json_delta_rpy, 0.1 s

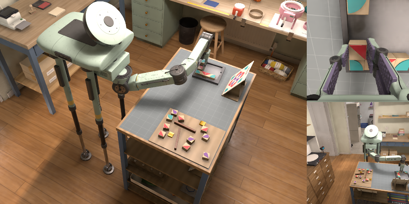R 572 495 54, 0 0 -100, 100 7 0, 35. Base. Camera 1000 -1073 1455, -30 59 -75, 88 48 2

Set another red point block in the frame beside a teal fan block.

{"arm": {"position": {"x": 0.2, "y": 0.6, "z": -2.5}, "grip": 0.26}}
